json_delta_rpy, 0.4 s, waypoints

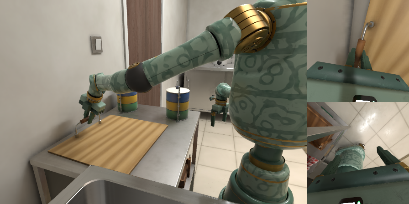R 362 -196 772, 0 0 -100, 0 -100 0, 110. L 583 542 901, 36 21 -91, -78 -46 -42, 17. Base. Camera -239 749 1251, 77 -56 -31, -59 -81 0

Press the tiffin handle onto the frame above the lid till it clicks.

{"right": {"position": {"x": -0.2, "y": -0.1, "z": 0.3}}, "left": {"position": {"x": -5.2, "y": -24.3, "z": 33.1}, "rotation": {"roll": -0.2, "pitch": 0.1, "yaw": 0.0}, "grip": 0.00}, "base": {"forward": 0.4, "left": 0.1, "turn_left": -0.1}}
